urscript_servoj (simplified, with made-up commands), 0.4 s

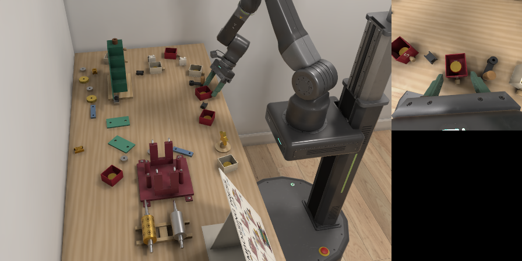R joints 60 51 98 62 39 -128, 354 -323 28, 55 16 -82, 27 -96 0, 66. Torso joints 487. Base. Camera 703 1091 1097, -15 -73 -67, -98 18 2
servoj([1.0453, 0.8906, 1.7166, 1.0792, 0.6772, -2.2397])
rq_move(102)
set_torso([0.487])
set_base([0.000, 0.000, 0.0000])

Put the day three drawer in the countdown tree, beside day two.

servoj([1.0332, 0.9128, 1.7062, 1.0945, 0.6714, -2.2504])
rq_move(148)
